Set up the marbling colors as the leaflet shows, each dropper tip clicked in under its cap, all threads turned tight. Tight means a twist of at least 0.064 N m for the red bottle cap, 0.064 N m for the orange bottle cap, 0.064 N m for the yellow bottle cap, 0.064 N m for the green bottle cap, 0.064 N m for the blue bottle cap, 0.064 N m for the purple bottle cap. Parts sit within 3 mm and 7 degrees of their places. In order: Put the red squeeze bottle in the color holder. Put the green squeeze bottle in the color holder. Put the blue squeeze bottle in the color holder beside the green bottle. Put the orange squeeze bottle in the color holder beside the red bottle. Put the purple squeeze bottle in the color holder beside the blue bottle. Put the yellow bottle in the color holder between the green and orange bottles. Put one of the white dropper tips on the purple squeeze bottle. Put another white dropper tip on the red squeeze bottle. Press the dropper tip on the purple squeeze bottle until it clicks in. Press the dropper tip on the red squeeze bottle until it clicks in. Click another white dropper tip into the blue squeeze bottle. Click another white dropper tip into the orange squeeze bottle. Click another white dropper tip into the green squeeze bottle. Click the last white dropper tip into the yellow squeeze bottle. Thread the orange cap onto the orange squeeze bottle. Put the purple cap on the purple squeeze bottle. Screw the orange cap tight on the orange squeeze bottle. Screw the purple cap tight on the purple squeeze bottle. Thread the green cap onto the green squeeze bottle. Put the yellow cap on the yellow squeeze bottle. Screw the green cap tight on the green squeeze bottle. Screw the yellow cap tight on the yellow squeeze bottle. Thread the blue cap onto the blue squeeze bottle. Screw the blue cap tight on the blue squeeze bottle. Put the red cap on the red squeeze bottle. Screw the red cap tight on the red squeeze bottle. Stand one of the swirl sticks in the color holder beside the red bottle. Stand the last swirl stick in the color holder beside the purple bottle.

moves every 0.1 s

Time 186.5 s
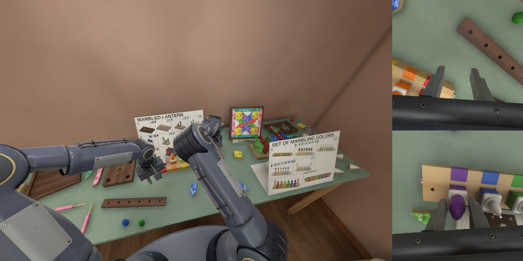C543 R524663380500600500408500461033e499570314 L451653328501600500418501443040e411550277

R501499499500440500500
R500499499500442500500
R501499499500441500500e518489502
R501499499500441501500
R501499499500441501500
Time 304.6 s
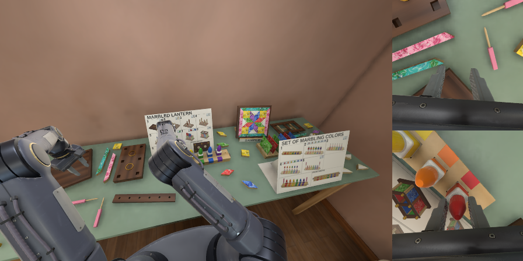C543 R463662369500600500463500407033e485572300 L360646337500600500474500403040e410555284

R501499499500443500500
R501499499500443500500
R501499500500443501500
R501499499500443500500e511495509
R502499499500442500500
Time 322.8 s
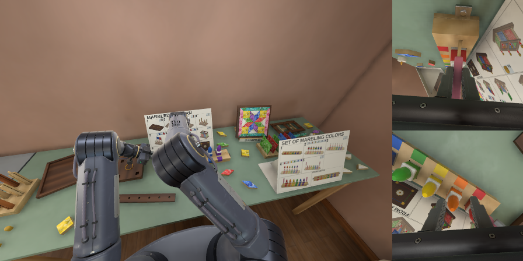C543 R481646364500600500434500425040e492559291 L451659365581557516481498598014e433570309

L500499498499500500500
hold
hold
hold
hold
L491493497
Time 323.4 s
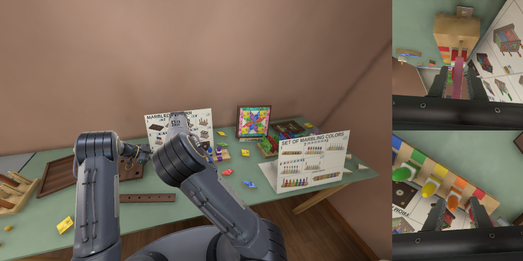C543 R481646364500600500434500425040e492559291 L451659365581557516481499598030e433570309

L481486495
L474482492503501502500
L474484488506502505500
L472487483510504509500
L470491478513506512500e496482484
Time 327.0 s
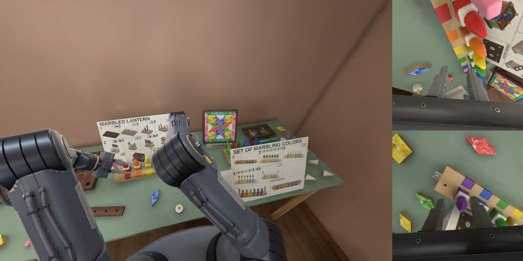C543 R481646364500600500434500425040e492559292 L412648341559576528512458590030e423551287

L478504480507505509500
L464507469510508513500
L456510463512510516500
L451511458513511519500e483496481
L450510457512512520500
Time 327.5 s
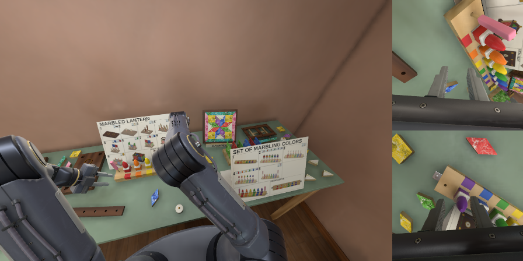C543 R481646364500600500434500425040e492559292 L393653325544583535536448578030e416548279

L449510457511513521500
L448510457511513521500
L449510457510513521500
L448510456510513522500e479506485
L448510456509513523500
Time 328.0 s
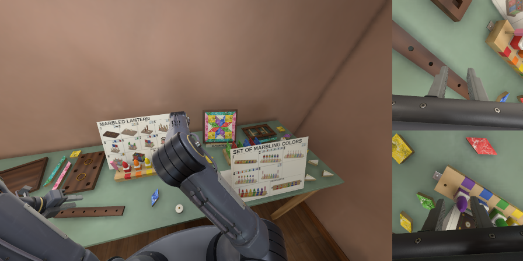C543 R481646364500600500434500425040e492559292 L365659303521587545570455555030e405549269

L447510456507513523500
R501499499 L447509456506513524500
L448509456506513524500
L450508458505513523500e473519487
L455507462504512520500e475520489
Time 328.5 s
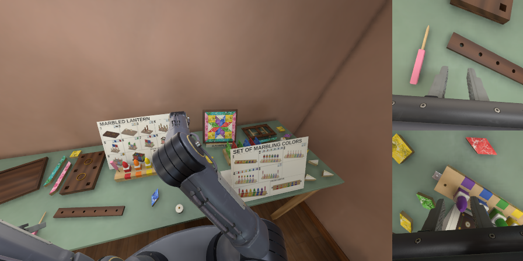C543 R481646364500600500434500425040e492559292 L337664280497585553593484532030e391557261

L465505470503509517500e479517490
L476503479502506512500e486512491
L489501490501503506500
hold
L501499500500499501500
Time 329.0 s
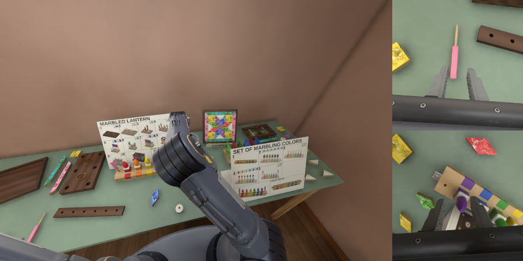C543 R481646364500600500434500425040e492559292 L326666271488582556598500521030e385562257

hold
hold
L497508505
L493518511
L493524516
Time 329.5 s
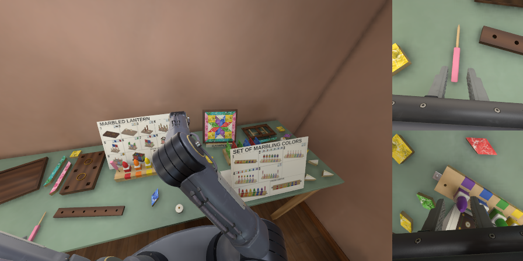C543 R481646364500600500434500425040e492559292 L324670273487582556598500522030e383565258

L495525516
L497522515
L498518512
L499509507
L501503502
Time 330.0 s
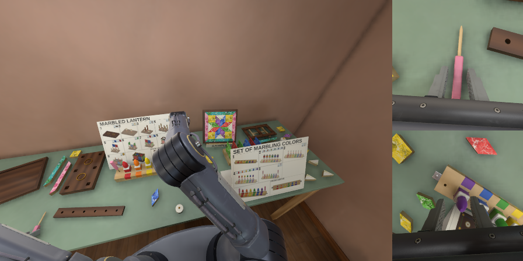C543 R481646364500600500434500425040e493559292 L322680280487582556598500522030e379572262

hold
L502499499500500500479
hold
hold
hold
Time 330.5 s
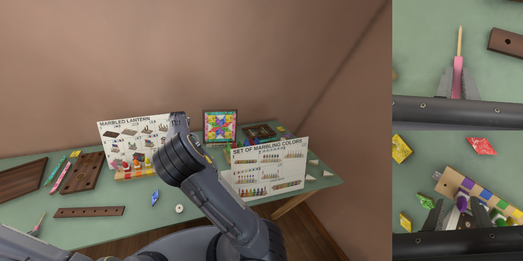C543 R481646364500600500434500425040e492559292 L322680281487582556598500522014e379572262

hold
hold
L501499500500500500495
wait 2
L501499499
hold
R503498499 L501497499
R511491497 L503486500
R522481494 L507474503
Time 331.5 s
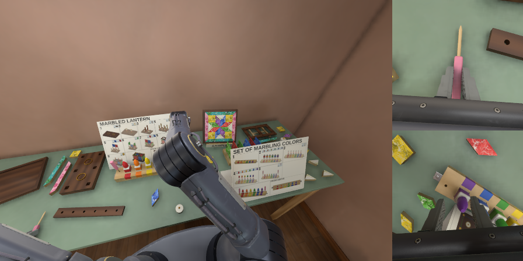C543 R483644364500600500433500425040e494558291 L323679281488582556598500522013e380571262

R534470491 L518466509
R541463489 L530466515e528467502
R544460489 L541470519500498496500
R542462490 L548477522499496491500
R534470491 L555482524498494487500
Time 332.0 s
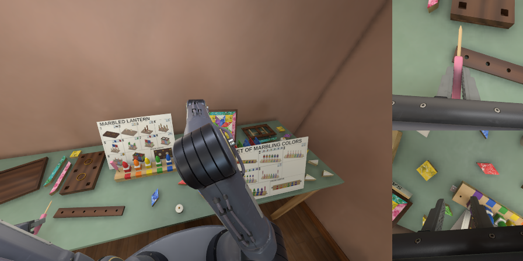C543 R503626359500600500433500425040e506545284 L339663289490583555597495525013e394554261

R524479494 L559486524497492484500
R513489496 L562488524497491482500
L563488523496490482500
L562489523495490482500e527484496
L562489523495489481500e524487498
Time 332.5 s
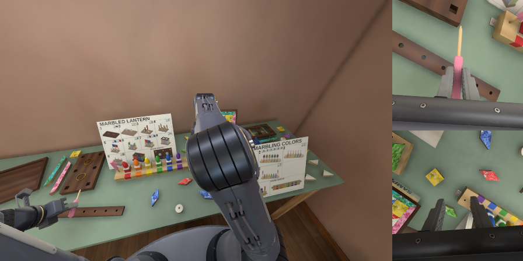C543 R509621358500600500434500425040e510542282 L370657302507587549585469542013e410543258

L563490524494489481500
L563490523493489481500
L563490522493489481500
L564490522493488481500
L564490523491488481500
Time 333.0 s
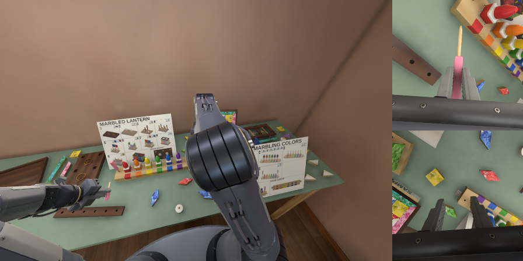C543 R508621358500600500434500425040e510543282 L403652314527587542560451563013e419538256

L562490523491489482500e516498512
L563490523490489482500e518499516
L565490523490489481500e518500518
L564490523489489482500
L563490523488489482500
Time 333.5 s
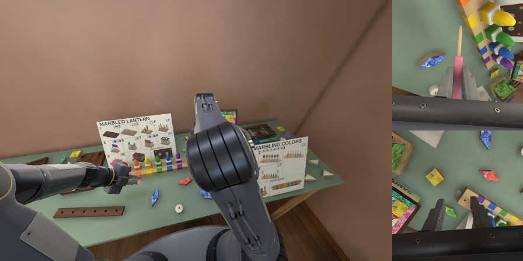C543 R508621358500600500434500425040e510543282 L436648326547582533529450582013e428537263

L561490525488489483500
L562491526487489483500
L560491527487490483500e523508529
L560492529486490483500e525511531
L559493532486490483500e524515533
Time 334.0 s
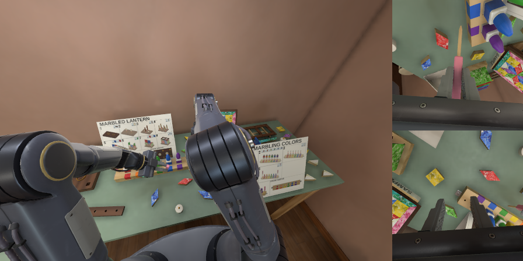C543 R508621358500600500434500425040e510543282 L467644340565572524500469595013e440541277

L556495534486490483500e522518534
L552498540485491484500
L542502543486492485500
L525508544489494488500
L505512541493496493500
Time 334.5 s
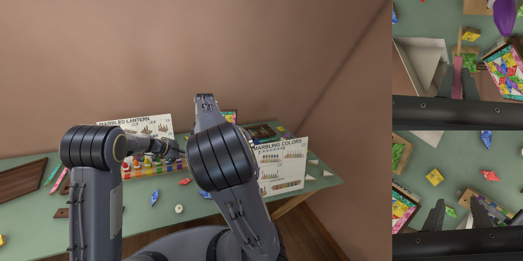C543 R508621358500600500434500425040e510542281 L491644358578560517483495598013e450553295

L492513533497498496500
L488511523
L490506512
hold
hold
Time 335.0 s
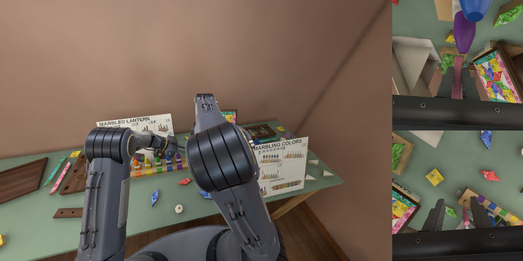C543 R508621357500600500434500425040e510542281 L488649371581557516480500598013e448562304

hold
hold
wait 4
L496501500
L492502500
hold
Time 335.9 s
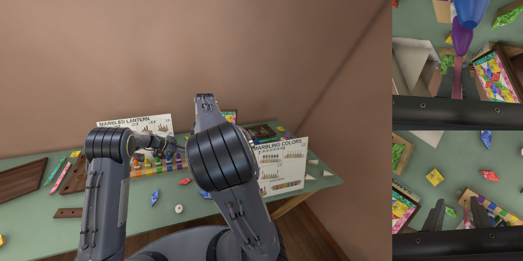C543 R508621357500600500434500425040e510542281 L486650371580557517480500598013e447562304

hold
hold
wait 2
L500501499
L500503499
L500504499
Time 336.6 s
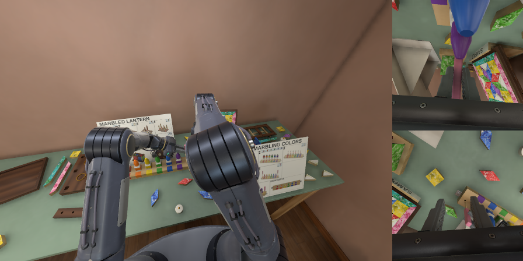C543 R508621357500600500434500425040e510542281 L486650371580557517480500598013e447563305

L500504499
L500505499
L500505499e504505503
L500505499
L501505498
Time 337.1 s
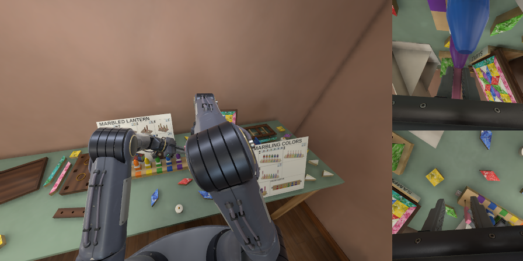C543 R508621357500600500434500425040e510542281 L486653371581557516480500598013e448564306

L500505498
L500505498
L500505498
L500505498
L499504498
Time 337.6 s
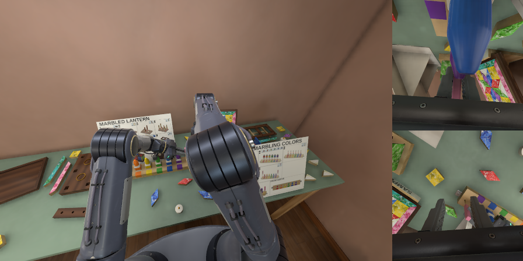C543 R508621357500600500434500425040e510542281 L486656370580557517480499598013e448566307

L499505497
L500505497500500500500
L500507497
L500499499500500500500
hold
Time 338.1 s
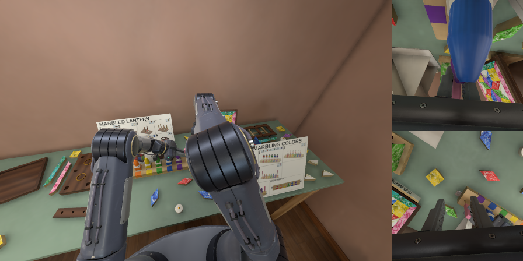C543 R508621357500600500434500425040e510542281 L486657370580558517480498598013e448566307

hold
L500499498
hold
hold
L500492499499500499500
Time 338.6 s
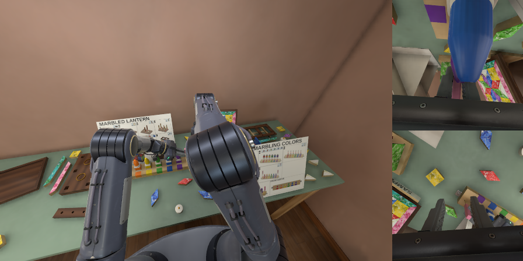C543 R508621357500600500434500425040e510542281 L486657370580557518480498598013e447566307

L500484499
L500480499499500500500
L501482500
L501489500
L501496500
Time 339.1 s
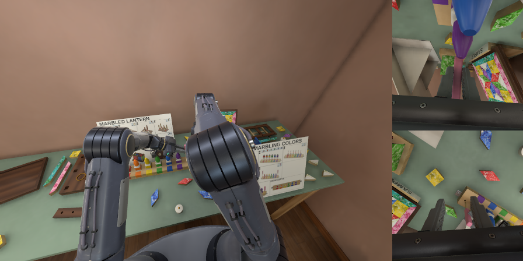C543 R508621357500600500434500425040e510542281 L486649371580557517480500598013e447562304

hold
hold
hold
L501501498
L501503498
L501505499499500500500
